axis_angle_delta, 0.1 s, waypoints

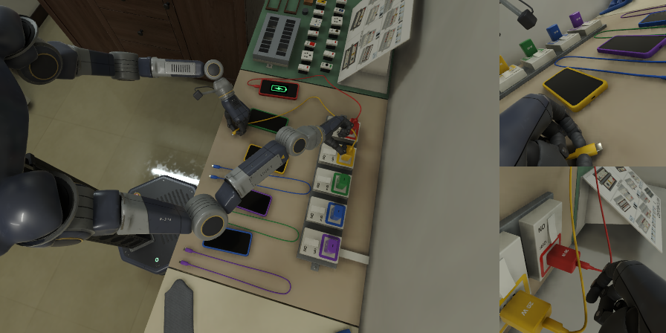R 794 -228 127, 64 -59 -49, 65 76 -6, 25, tips 16 19 106, 16 75 107, 6 43 75, -10 40 66, -22 39 60. L 507 22 -1, -17 -31 -93, -38 90 -23, 0, tips 18 -35 106, 18 -56 109, 7 -43 65, -9 -41 58, -21 -41 53. Base. Camera 373 -460 920, 12 34 -93, 90 -42 -4

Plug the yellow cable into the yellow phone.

right position: 0.0 0.0 0.0; rotation: 0.83 -0.53 0.14 0.5; gripper: 2.4; thumb: 0.0 0.0 -0.1; index: 0.0 -0.1 0.0; middle: 0.0 0.0 0.0; ring: 0.0 -0.1 -0.1; little: 0.0 0.0 -0.1
left position: 0.0 -0.1 0.4; rotation: -0.89 0.37 0.27 0.2; gripper: 0.1; thumb: 0.3 -2.3 -1.4; index: 0.6 2.3 -1.9; middle: 0.0 0.0 -0.2; ring: 0.0 0.0 -0.1; little: 0.0 0.0 -0.1
base: 0.0 0.0 0.0
